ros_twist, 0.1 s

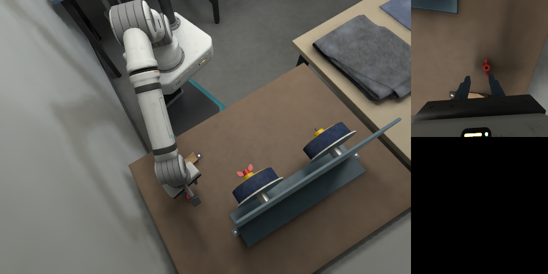R 577 -327 887, 3 0 -100, -5 -100 0, 42. Camera 804 -323 1729, -34 18 -92, 69 71 -12

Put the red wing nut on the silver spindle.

twist: {linear: {x: 0.044, y: -0.024, z: -0.046}, angular: {x: 0.00, y: 0.00, z: 0.00}}
gripper: {position: 0.042}
